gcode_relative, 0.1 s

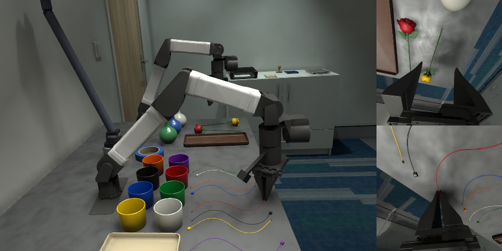R 511 -369 13, 6 8 -99, -82 57 -1, 5. L 396 296 124, -2 -2 -100, 0 100 -2, 75. Camera 340 -1037 454, -4 95 -32, 100 2 -7

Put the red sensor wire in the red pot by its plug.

T1 G91 G1 X-1.1 Y0.0 Z1.3 A0.1 B-0.1 C0.0 S0.0
